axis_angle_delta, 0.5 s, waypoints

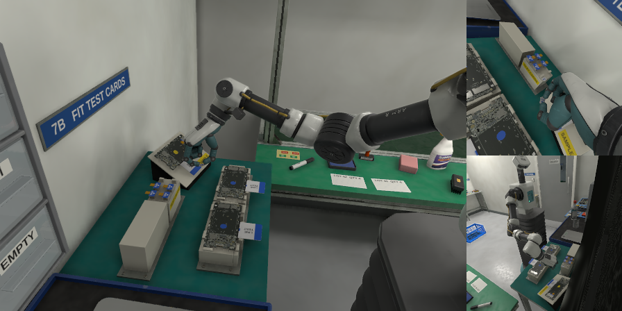R 534 -434 99, -8 11 -99, 86 50 -1, 2, tips 17 34 106, 18 58 108, 7 43 68, -10 41 61, -21 40 56. Base. Camera 342 310 594, 11 -85 -51, -99 -16 4

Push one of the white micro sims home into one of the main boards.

position: -10.3 -4.8 -3.9; rotation: 0.02 -0.02 1.00 32.4; gripper: 0.0; thumb: 0.0 0.2 -0.1; index: 0.0 -0.2 -0.1; middle: 0.0 0.0 0.1; ring: 0.0 0.0 0.0; little: 0.0 0.0 0.0
base: 0.0 0.0 0.0
